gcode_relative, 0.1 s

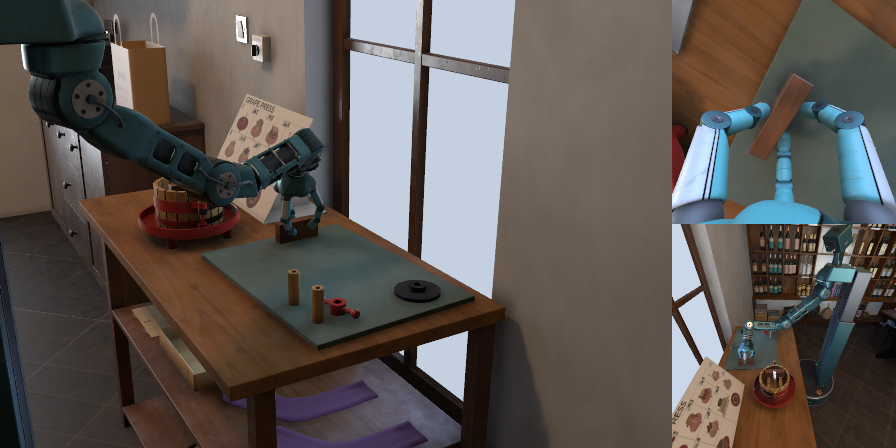R 568 354 53, 12 15 -98, 23 -97 -12, 39, tips 0 -28 153, 25 14 153, -24 14 153. Base. Camera 67 -1293 678, 32 88 -34, 94 -34 0

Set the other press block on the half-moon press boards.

G91 G1 X0.0 Y0.0 Z0.0 A0.0 B0.0 C0.0 S25.3
M100 (thumb) 0.0 9.4 -1.9
M100 (index) -11.5 -6.0 -2.9
M100 (middle) 11.6 -6.1 -2.9
